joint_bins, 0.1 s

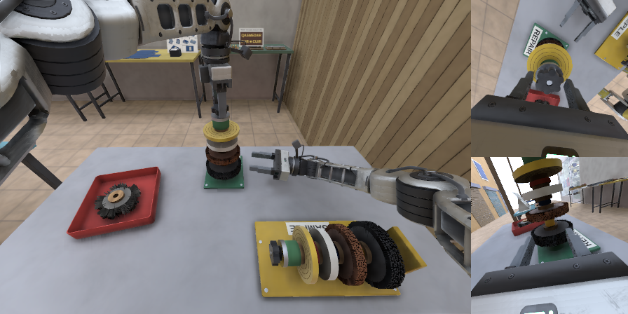R joints 64 28 -103 48 19 63 -129, 558 -67 104, 18 98 1, 98 -18 0, 63. L joints 113 -3 -122 36 -51 91 140, 577 47 300, 0 0 -100, -96 -29 0, 61. Torso joints 352. Base. Head 0 42. Camera 124 0 512, 75 0 -67, 0 -100 0

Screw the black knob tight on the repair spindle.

128 128 128 128 128 128 128 145 128 128 128 128 128 128 127 93 128 128 128 128 128 128
